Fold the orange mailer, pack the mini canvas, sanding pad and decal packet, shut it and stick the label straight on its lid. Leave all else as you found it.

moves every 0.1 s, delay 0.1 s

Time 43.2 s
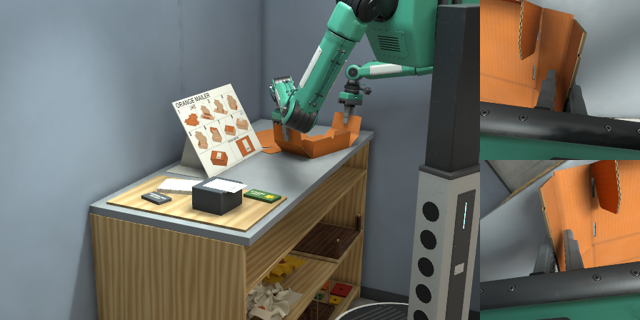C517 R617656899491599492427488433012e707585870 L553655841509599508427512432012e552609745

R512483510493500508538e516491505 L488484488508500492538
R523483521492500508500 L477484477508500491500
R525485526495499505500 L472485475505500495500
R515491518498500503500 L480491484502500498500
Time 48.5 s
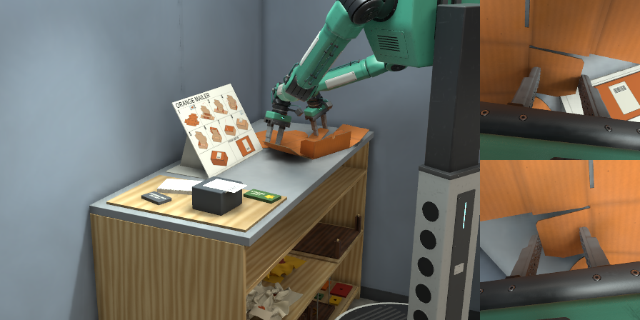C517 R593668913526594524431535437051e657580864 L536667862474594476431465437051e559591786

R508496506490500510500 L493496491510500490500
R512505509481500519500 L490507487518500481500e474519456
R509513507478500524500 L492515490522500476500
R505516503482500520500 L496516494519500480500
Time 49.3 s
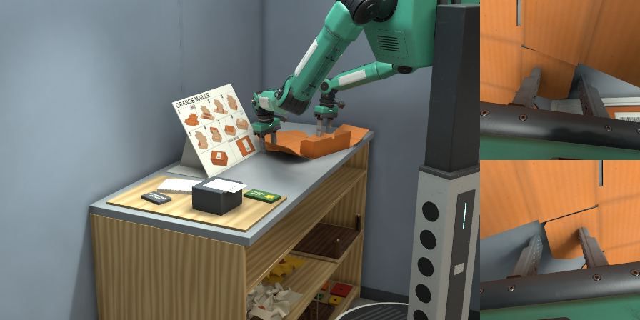C517 R596675916490599490427486433050e668583867 L533674860510599510427514433050e550600765

R496496494498500502500 L506497502502500498500
R497490495494500507500 L504490502506500494500
R499482496490500511500 L503483501510500489500
R498477495488500513500 L504478503512500487500
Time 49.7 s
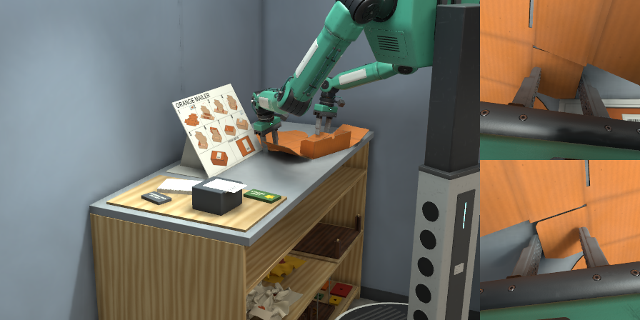C517 R595671915480596482429473435050e671583867 L535670861520596518429527435050e549602762

R495476492488500513500 L507476505512500487500
R489478487492500509500 L512479510509500491500
R484482483495500505500e499499501 L518482516505500495500
R479487479e493499499 L523487520
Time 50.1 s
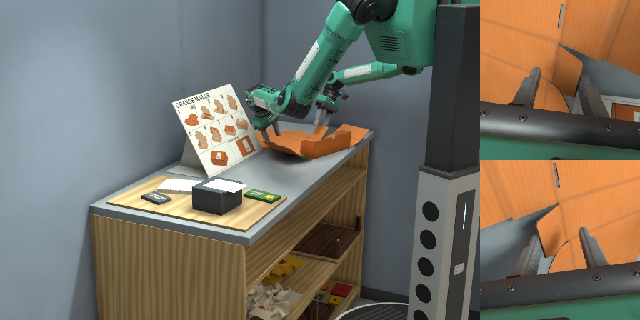C517 R590662910467589470434455440050e675584868 L540661865533589530434545440050e550603760

R477491477e488501495 L524492522501500499500
R477497476e485502492 L524498521
R480503479e483501492 L521504518
R482509481 L519509516
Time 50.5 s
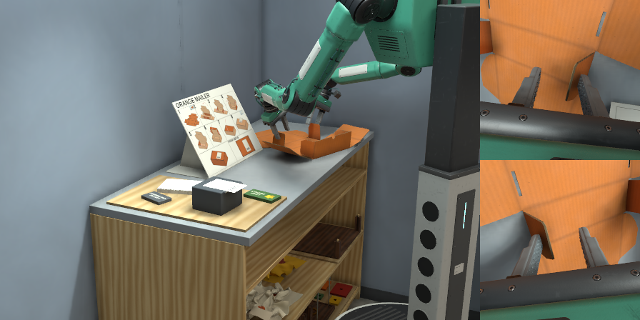C517 R580661901467589469434455440050e671585866 L550660875534589531434546440050e555602767

R485514485 L516513513
R490516488 L511515509
R493515491 L509516506
R496513494 L506514503
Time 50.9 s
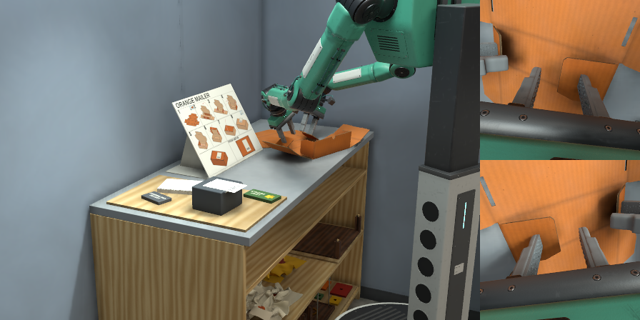C517 R574668896467589469434455440050e664586862 L555667880534589531435546440050e559600773

R498510496 L504510501
R500506498 L502505500
R501501498 L501502499
R503492501 L499493497
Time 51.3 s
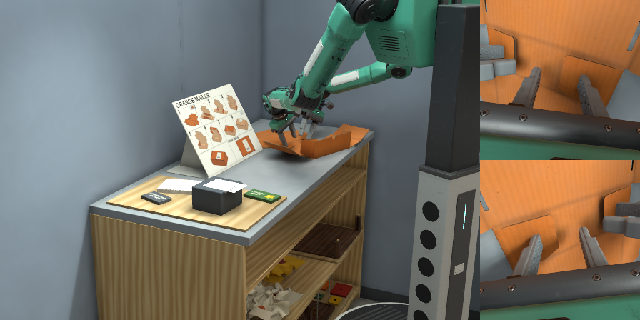C517 R574670896467589470434455439050e661586861 L556669880533589531434545440050e560600775

R506483504500500500500 L495484494499500500500
R511477508503500497500 L489478490497500504500
R516479511507500493500 L486479485494500508500
R518486515511500489500 L483486482489500511500
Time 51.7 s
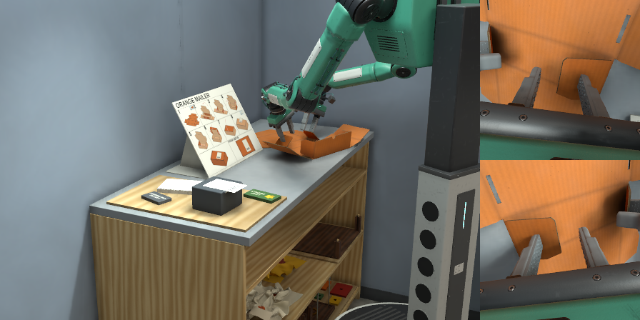C517 R578663899472592474432462437050e669586865 L552662876528592526432538438050e557601771

R519494516513500486500 L482494482487500513500
R512497511509500491500 L488497489491500509500
R504499503503500497500
hold
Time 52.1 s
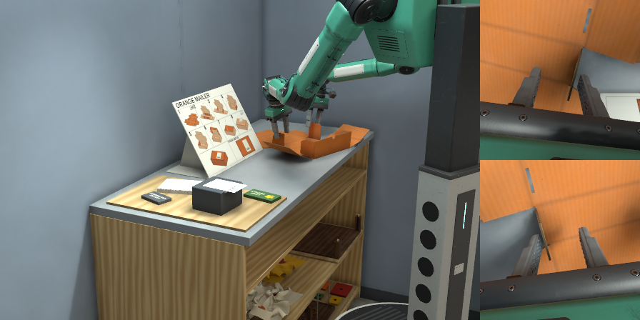C517 R583662904484598486428479434050e670583867 L546660872516598514428521434050e554599772

hold
hold
hold
hold
L501499499
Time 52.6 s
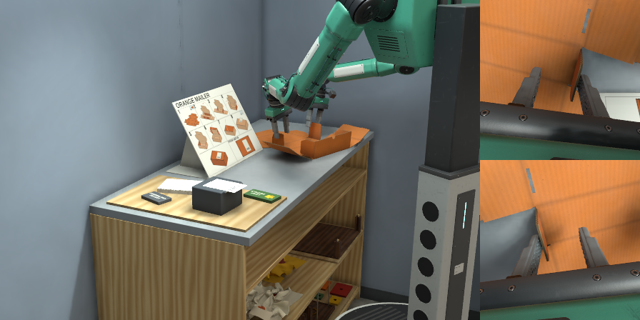C517 R583662904484598486428479434050e670583867 L547660872516598514428521434050e554599772

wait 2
L501499499
hold
R502501503502500497466 L498501499497500502480
R504504508504500492500 L492504498493501505500
R505506512506500489500 L489505497490501507500
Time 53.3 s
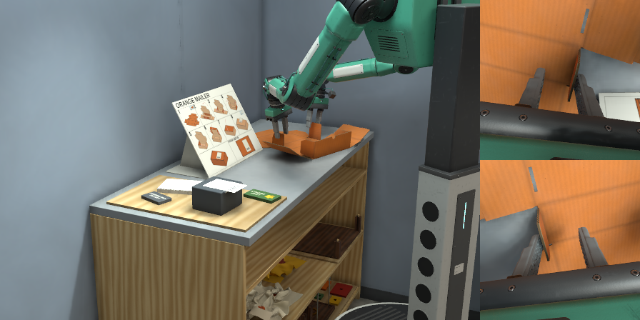C517 R584663906490599489427485433027e667582867 L545662872512599509427515433030e554597775

R505506513507500488500 L488506497488500508500
R505504510506500490500 L490504497491500506500
R504501504 L496500497496501503500
R502498500501500499484
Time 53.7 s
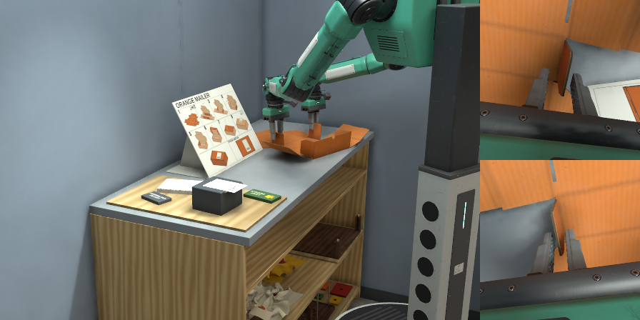C517 R585665911503600496426500433016e659579866 L541664871504600497426501432030e555592781

hold
hold
hold
R501497498504500503500 L501497498500499500496
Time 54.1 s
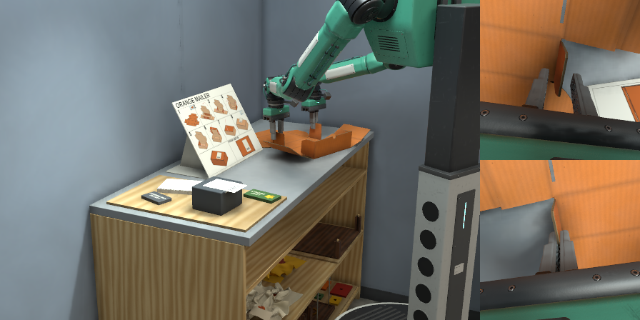C517 R586665911504600496426500433002e659579866 L541664871504600496426500433030e555592782

R504494495510500509500e538511509 L505494495
R508492493514500513500 L508492491500500500494
R510492491516500516500 L510492490
R509493490518500518500 L510493489500500500496
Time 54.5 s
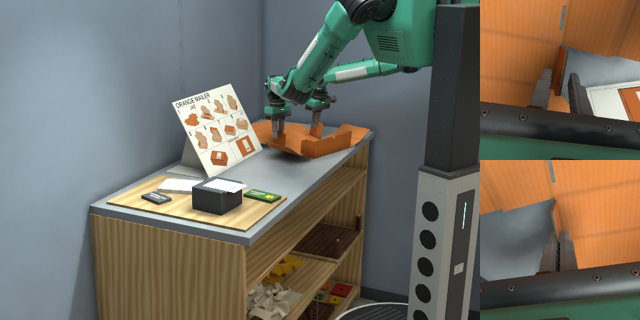C517 R588662908487598515426501433002e680584869 L544661868504600496426500432023e554595778

R509494489519499518500 L510494488
R508495489520499518500 L510496487500500500497
R508497490520500519500 L510497488e498505491
R509497490518500518500 L510499488
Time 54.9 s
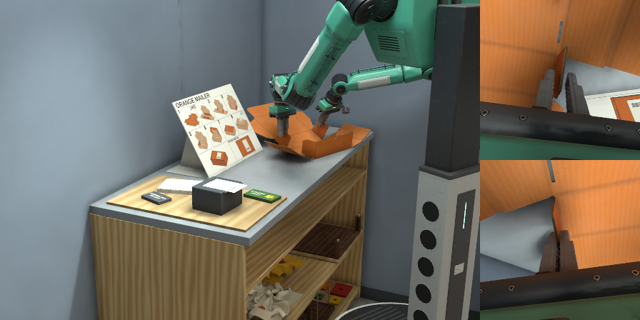C517 R592660904463583542426501433002e701591864 L549660863503600496426500432016e554599772

R506498493511500511500 L506499493
L503499497500500500484
R499500500502500501500
hold
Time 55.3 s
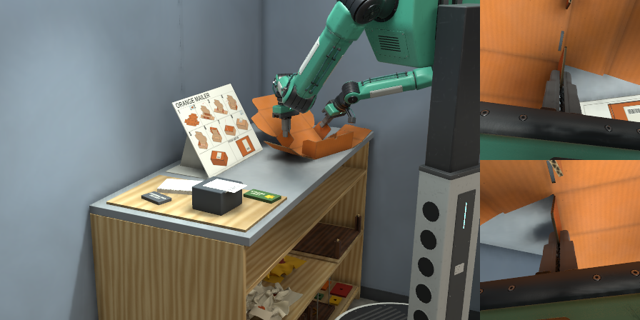C517 R593660902455575549426500433002e706594860 L550659861504600497426500432002e554600770

hold
hold
hold
R503501498503500502500 L501501496503500504500
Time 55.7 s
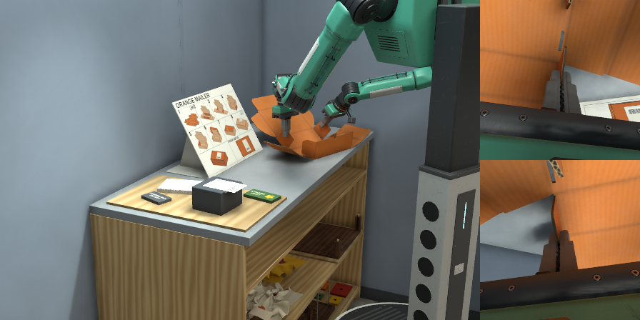C517 R593660902455575549426500433002e706594860 L550659862504600497426501432002e554600770

R505502496505500504500 L503503495507500508500
R508503493505501504500 L505504493510500511500
R509503492503501502500e507504494 L505504491511500511500
R506502495 L504502493507500507500
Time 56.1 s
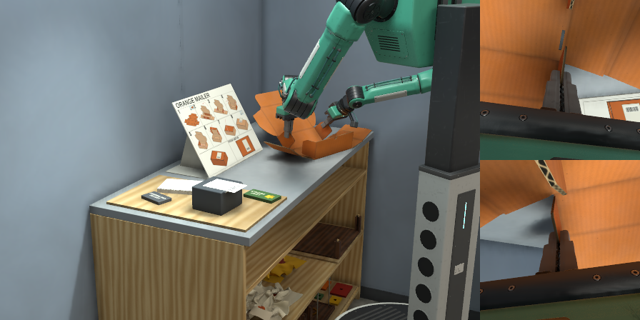C517 R595660900450568554426499432002e711597856 L552660859491599511426501432002e554605760

R502501496 L499501494502500503500
R495501485 L492501484
R488501470 L486501469
R485501461 L482501459
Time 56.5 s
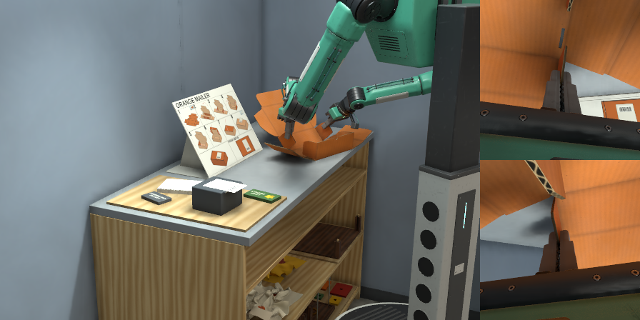C517 R593660894450568554426500433002e709599854 L550660853489599513426501433002e552607752

R484500459 L481501458
R485500462e485511486 L482501460
R485500464e484510487 L483501462
R485500464e484510484 L483501462
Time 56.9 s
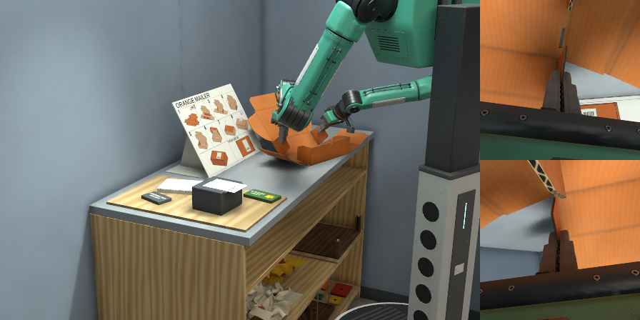C517 R585660877450568554426500432002e704604847 L543660836490599513426501433002e547608736

R487500465e485510484 L484501464
R492500478 L489501476
R498500493500500500524
L499501498
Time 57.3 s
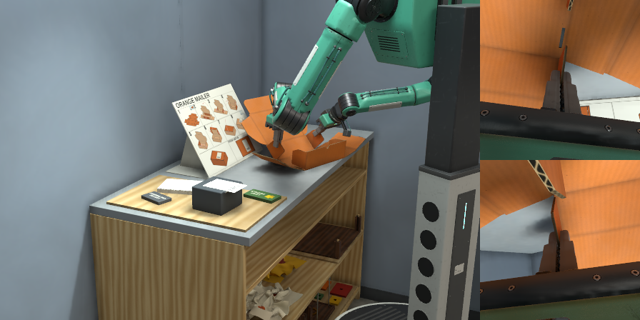C517 R581660867451568554426500432014e700607843 L538660827490599513426501433002e544607727

R502500501
hold
R502497497
R509487489
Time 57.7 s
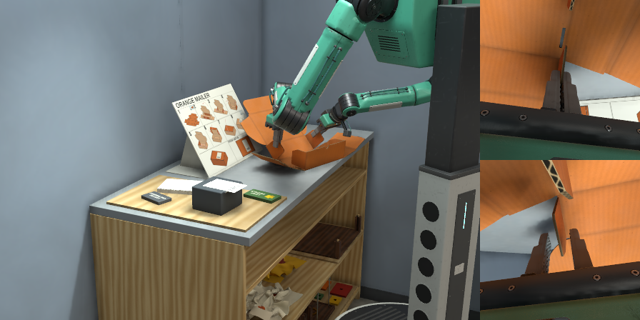C517 R582660867451568554426500432026e700607843 L538660827489599512426500432002e544607727

R520477484499500500474 L501502498501500502500
R533479497490499497500e530487517 L503505495505500506500
R543484514481497495500e537473534 L507508492509500510500
R548487523476496494500 L509511490510500511500
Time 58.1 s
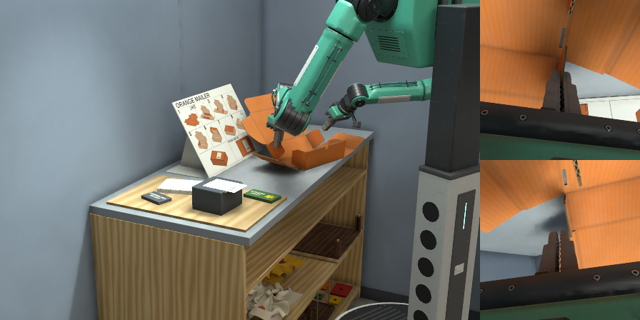C517 R595652866452577542427492432000e713602849 L539660825481596521426501432002e545607721

R548489524475496494500 L509513489509500510500
R546493525473495495500 L508515489508501509500
R544498526470494497500e534469519 L508516490508501509500
R536506526468493502500e524488501 L507517491509500509500
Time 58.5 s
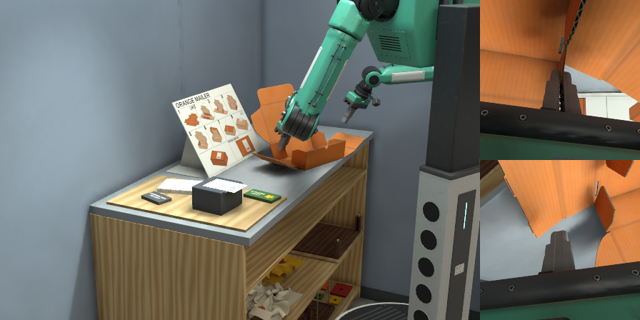C517 R614649875456589510430473433000e727589860 L542662822469589534426500432003e548608713

R528512525469493506500e509505490 L505517493508500509500
R517509517479496505500e500508491 L503514495504501505500
R505503505492498503500
hold
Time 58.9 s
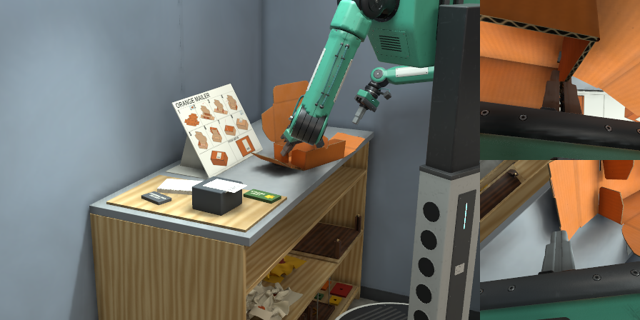C517 R624653883451583473439445443000e732588858 L545666820460580544426500432003e554609705

hold
hold
hold
R501518496499501500500
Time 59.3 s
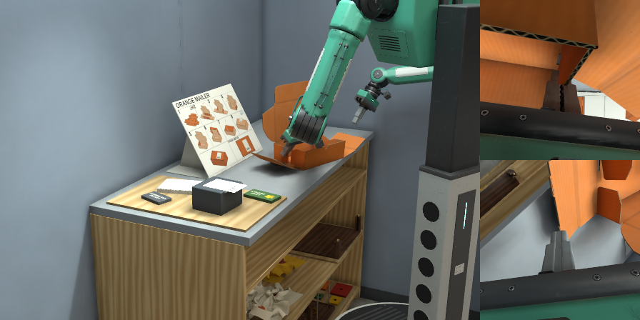C517 R624653883451583474439445443000e733588858 L545666820460580544426500433002e554609705

R501536492498501501500
R499542488498501502500
R494537487498501502500 L499504499499500500500
R484526479497501504500
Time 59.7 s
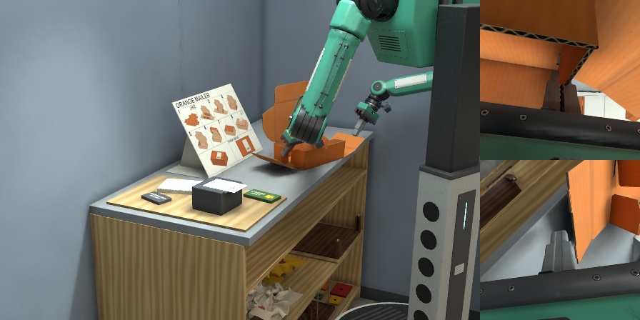C517 R623669879448581471439442446000e728594852 L545666820460580544426500433002e554609705

R473512473496501505500
R470504470496501505500
R470499472496500505500
R479490480497500504500
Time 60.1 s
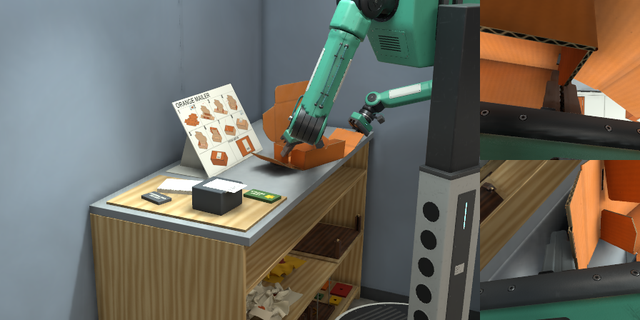C517 R611673867442574467444434450000e721601847 L545666820460580544426500433002e554609705

R486482488498500502500
R488478489498500502500 L500503499
R486477487
R485478485
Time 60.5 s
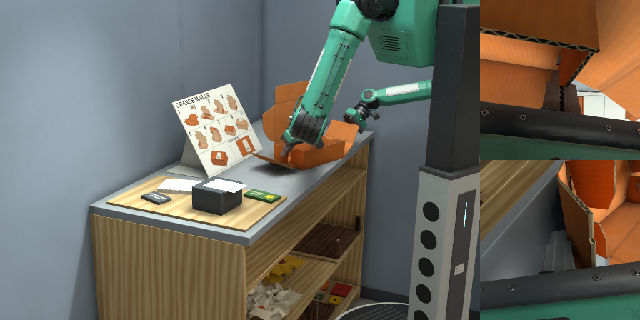C517 R605664862440572465446431452000e721601847 L544666820460580544426500432002e554609705

R485479485
R487480488499500501500
R491482492498500502540
R496488495499500502540
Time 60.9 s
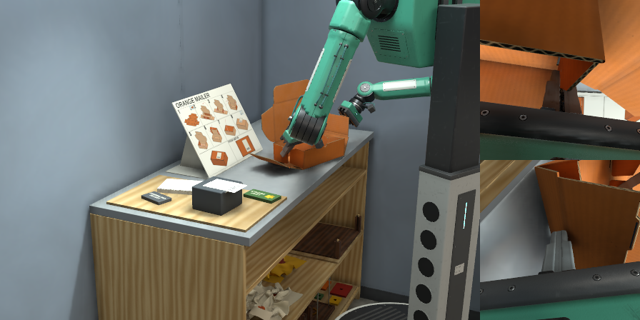C517 R599656857439571464446430453010e719601848 L544666820460580544426501432002e554609704

R500496498500500501540
R501499499500500500521
hold
hold
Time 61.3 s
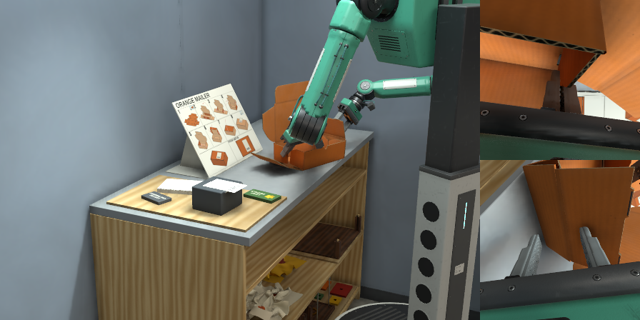C517 R599655857439570464447430453052e720601848 L544666820460580544426500433002e554609705

R498500498
R492500492503500497500
R486502485507500492500
R484507483512500486500
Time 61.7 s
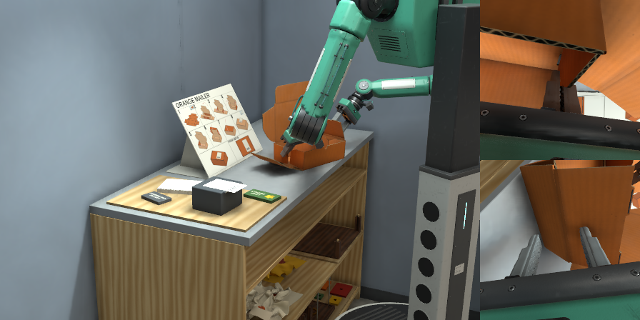C517 R596656854443575468443435449052e716601848 L544666820460580544426500432002e554609705

R485511486516500482500
R489512490519500479500
R494511494520500478500
R498507498514500486500
